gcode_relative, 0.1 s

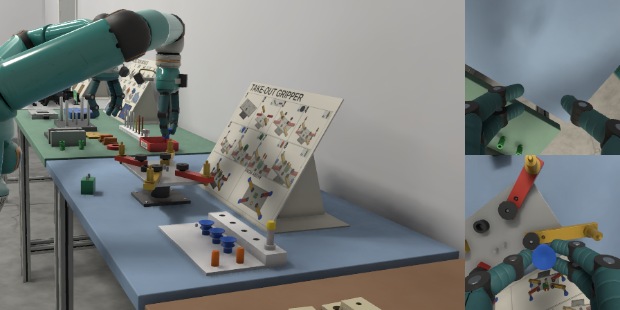R 513 26 1002, 0 0 -100, 39 92 0, 18, tips 0 -18 146, 12 17 147, -12 17 146. L 392 335 1005, 0 0 -100, -78 -63 0, 41, tips 0 30 145, 12 -29 146, -12 -29 146. Base. Camera 250 -1367 1217, 29 94 -19, 96 -29 5

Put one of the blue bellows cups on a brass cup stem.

T1 G91 G1 X5.9 Y20.0 Z-0.5 A0.1 B0.7 C-0.1 S3.5
T2 G91 G1 X0.0 Y0.0 Z0.0 A0.0 B0.0 C0.0 S41.2
